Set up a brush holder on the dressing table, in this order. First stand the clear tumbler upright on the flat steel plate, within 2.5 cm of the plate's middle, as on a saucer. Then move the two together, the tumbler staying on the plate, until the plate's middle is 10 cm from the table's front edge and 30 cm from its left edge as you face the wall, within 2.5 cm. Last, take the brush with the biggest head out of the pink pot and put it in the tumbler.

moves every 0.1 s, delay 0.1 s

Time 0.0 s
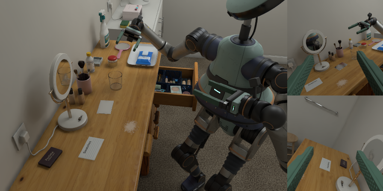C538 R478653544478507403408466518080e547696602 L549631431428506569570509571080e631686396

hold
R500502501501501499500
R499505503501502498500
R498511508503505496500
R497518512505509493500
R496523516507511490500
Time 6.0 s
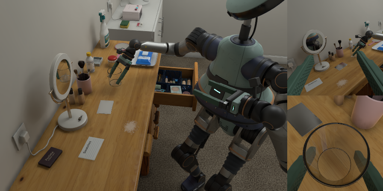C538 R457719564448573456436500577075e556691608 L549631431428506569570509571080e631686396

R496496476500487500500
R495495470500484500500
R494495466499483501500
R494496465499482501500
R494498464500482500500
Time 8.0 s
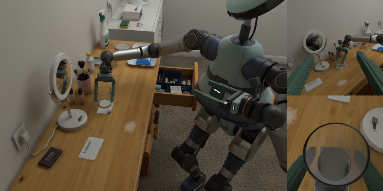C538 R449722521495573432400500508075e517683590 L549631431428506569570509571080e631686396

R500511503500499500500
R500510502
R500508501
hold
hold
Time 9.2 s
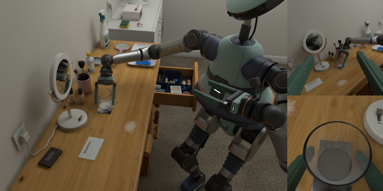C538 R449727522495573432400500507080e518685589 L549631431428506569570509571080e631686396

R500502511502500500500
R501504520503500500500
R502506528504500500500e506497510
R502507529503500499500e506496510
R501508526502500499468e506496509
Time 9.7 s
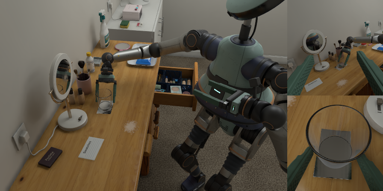C538 R450729530496576435400500507080e520684593 L549631431428506569570509571080e631686396

R501508520501500500500e505498507
R501508514
R500508507
R500507502
R501505499
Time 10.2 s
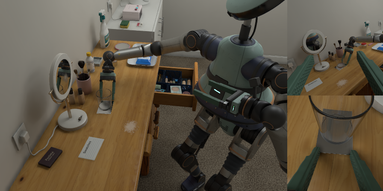C538 R450733540496577436400500507051e522683596 L549631431428506569570509571080e631687396

hold
hold
R502504497
R501504495501499499500
R501503490500498499500
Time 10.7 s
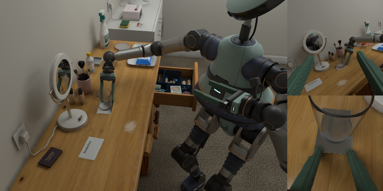C538 R450733540495577436400499507048e522683596 L549631431428506569570509571080e631687396

R501503484500496499500
R500502478500494499500
R500502476500493499500
R500502471499491499500
R501501467500490499500
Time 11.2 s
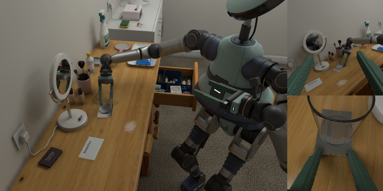C538 R450733531501577436400500498048e518684590 L549631431428506569570509571080e631687396

R503501463500488500500
R504501462500487500500
R505501462499486500500
R507501461499487500500
R509501462499488500500
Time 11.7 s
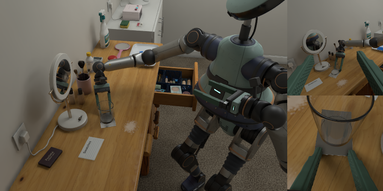C538 R451733512516576438403500475048e510685574 L549631431428506569570509571080e631686396

R511500463499489500500
R512500464498491500500
R514500464498494499500
R516500466497497499500e503509483
R518499466497499499500
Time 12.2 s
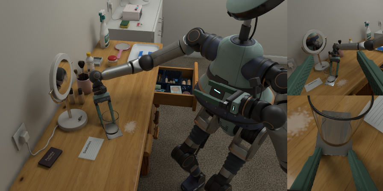C538 R458734493527575439408500460048e506685560 L549631431428506569570509571080e631686396

R518499467497502499500
R518500467498505499500
R517500469498507499500
R515500472497507499500
R513499475497507499500
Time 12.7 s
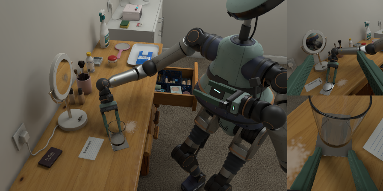C538 R467733475523572434406500467048e510692556 L549631431428506569570509571080e631686396

R510499479498507499500
R508499483498506499500
R506500487499505499500
R503500491
R501500495499502500500
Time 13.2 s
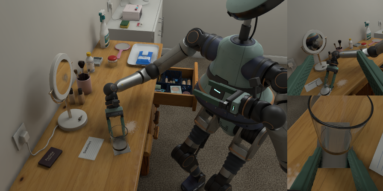C538 R472733465517569430403500477048e514696556 L549631431428506569570509571080e631686396

hold
R501500499
hold
hold
R498500507501498500500
R496500514501496500500
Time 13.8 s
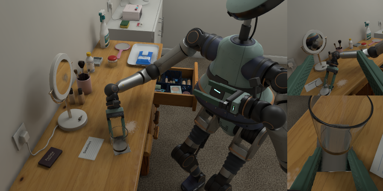C538 R472733464516569429403500478048e514697555 L549631431428506569570509571080e631686396

R494499519501495501500e498497504
R495500518501495501500
R497505511501497500500
R499507503
R500505500
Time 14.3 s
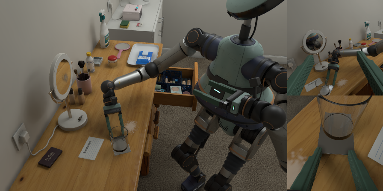C538 R470734472521570431404500471048e513695557 L549631431428506569570509571080e631686396

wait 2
R501505498
R502505496
R503504491
R505504487500500499500
R506503484499501499500
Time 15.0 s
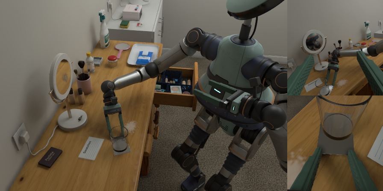C538 R470734471520570431404499471048e513695557 L549631431428506569570509571080e631686396

R505503485
R504503489
R503502493
hold
hold
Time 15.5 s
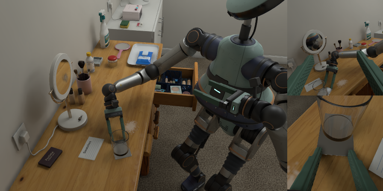C538 R472734465520569430404499472048e513696554 L549631431428506569570509571080e631686396

hold
R500498503500501499500
R498491508500502499500
R495480518500504500500
R494472528499507500486
R496473539498511499500
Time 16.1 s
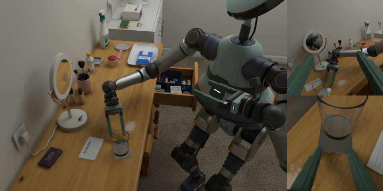C538 R471730469518569430403500475048e513695558 L549631431428506569570509571080e631686396

R499477547498515498500
R501480551498518498500e523497556
R502482552498519498500e527494555
R501483552498518498500e529489552
R498483552498518499500e530487545
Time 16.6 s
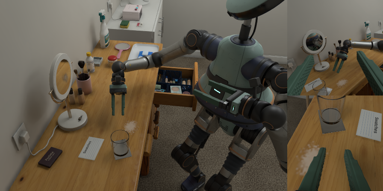C538 R471717493499566425400502503034e522693585 L549631431428506569570509571080e631687396

R492483553498518499500
R488485553498518498500
R482486552498517498500
R479487550498516498500
R475488549499516498500
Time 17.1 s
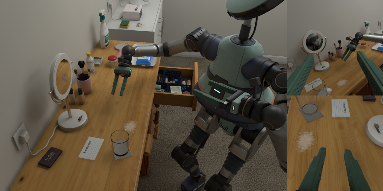C538 R466707520476563426406505535034e538688604 L549631431428506569570509571080e631686396

R471488547499515499500
R468489545498514499500
R467490544498514499500
R466489543499514499500
R465489544499514499500
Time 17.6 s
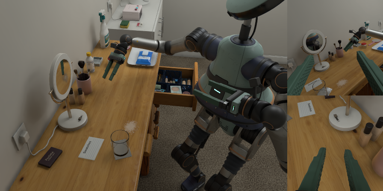C538 R451701545458561433419508558034e541687606 L549631431428506569570509571080e631686396

R466489543498513499500
R467489542498513499500
R469490539499513499500
R472491535499512499500
R479493526499509499500
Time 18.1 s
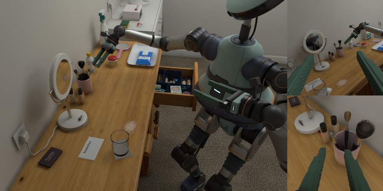C538 R432694568444561443436512576034e535681607 L549631431428506569570509571080e631686396

R487496516500505500500
R494498507
R498499502500501500500
hold
hold
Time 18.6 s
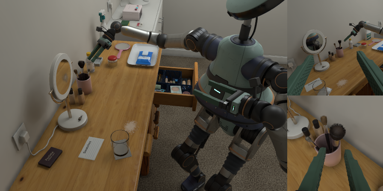C538 R426692576439560448443513581034e531677607 L549631431428506569570509571080e631686396

R496505496
R491510492
R484515487500499501500
R480519482
R480519481e483499488
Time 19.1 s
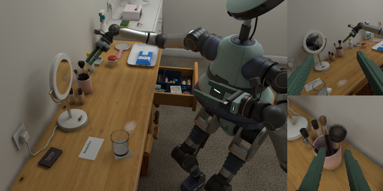C538 R421697572439560448443512581034e527676605 L549631431428506569570509571080e631686396

R482518483e484502486
R486514486500500500500
R490510490
R494505495
hold
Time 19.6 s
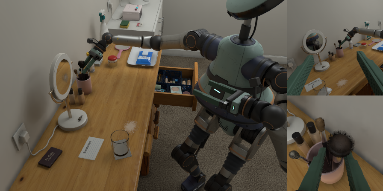C538 R414704566439560448443512581034e521676599 L549631431428506569570509571080e631686396

hold
R501500500500500500496
hold
R500500500500500500496
hold
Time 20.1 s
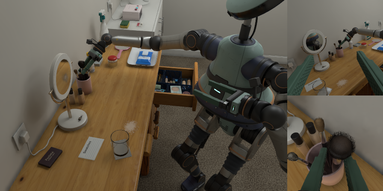C538 R413705565439560449443512581030e521676599 L549631431428506569570509571080e631686396

R500500500500500500496
hold
R500500500500500500496
hold
R500500500500500500496
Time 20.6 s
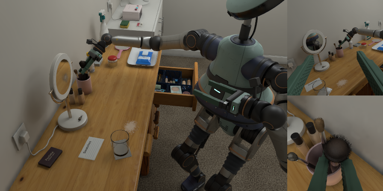C538 R413705565439560449443512581018e521676599 L549631431428506569570509571080e631686396

hold
R500500500500500500496
hold
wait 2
R500494500
R500487500
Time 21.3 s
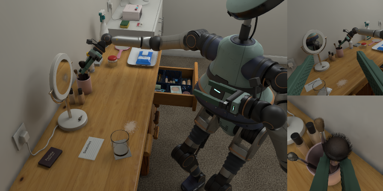C538 R413704565439560448443512581015e521676599 L549631431428506569570509571080e631686396

R500475500
R500465500
R500455500
R500453500500499500500
R500454500
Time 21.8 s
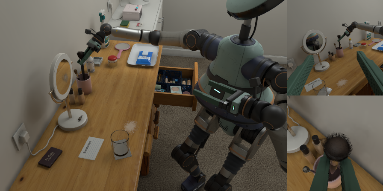C538 R413687565439560449443512581015e520669601 L549631431428506569570509571080e631686396

R501460499
R500470499e495487499
R500482499
R499492500
hold
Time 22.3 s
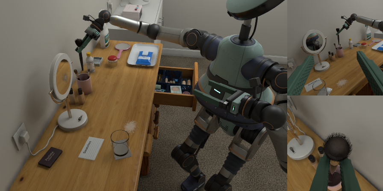C538 R413671565439560448443512581015e517659602 L549631431428506569570509571080e631686396

R500500500
hold
hold
R501494497
R503487493501499500500
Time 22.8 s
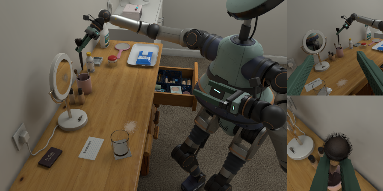C538 R413671565439560448443512581015e517660602 L549631431428506569570509571080e631686396

R507479485502498499500
R512476475503497498500
R517483463504496498500
R521493454505494498500
R523502450505494497500
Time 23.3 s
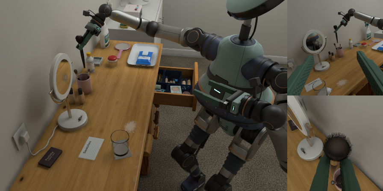C538 R419662552444565449439510579015e515655601 L549631431428506569570509571080e631686396

R523505451505494497500
R523508451505494498500e487513481
R523509451505494498500
R522509452505494497500
R523508452505494497500
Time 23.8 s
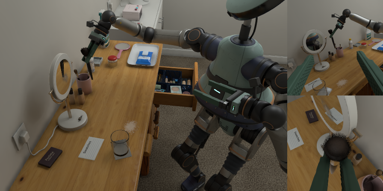C538 R431666526452572450431505573015e509660592 L549631431428506569570509571080e631687396

R523508451505495497500
R522509452505495497500
R523509451505494497500
R523509452505494497500
R522509452505494497500
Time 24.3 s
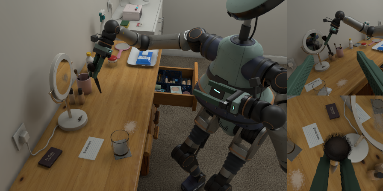C538 R443671499462579453424503565015e501664576 L549631431428506569570509571080e631686396

R523509451505494497500
R523508452505495498500e493502457
R523508452505495498500
R522509452505494497500
R522509453505494497500
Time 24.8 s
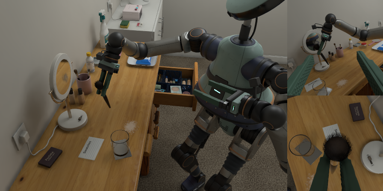C538 R455676473471586458418501557015e496665554 L549631431428506569570509571080e631687396

R523508453505495497500
R524508452505495497500
R522508455505494498500
R519508460504495498500
R514506471503497498500
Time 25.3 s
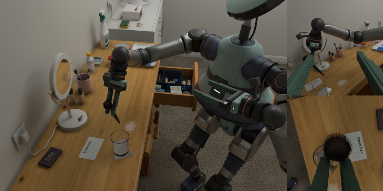C538 R467680448480591464413500549015e498660530 L549631431428506569570509571080e631686396

R509503482501498499500
R504501492
hold
R500500500500500500500
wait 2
R499504500
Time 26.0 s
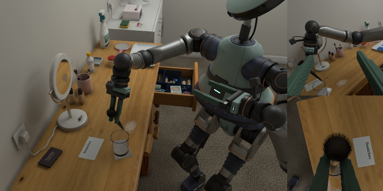C538 R470682441482592465412500547015e501658522 L549631431428506569570509571080e631687396

R499510500
R499521499e502513500
R498529499
R498534498
R498533499
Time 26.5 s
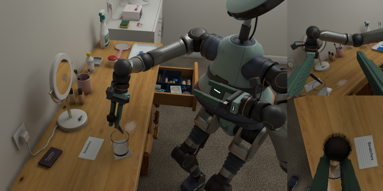C538 R470690441482592465412500547015e502663523 L549631431428506569570509571080e631686396

R499528499
R499521499
R499516499
R499513500
R500512500
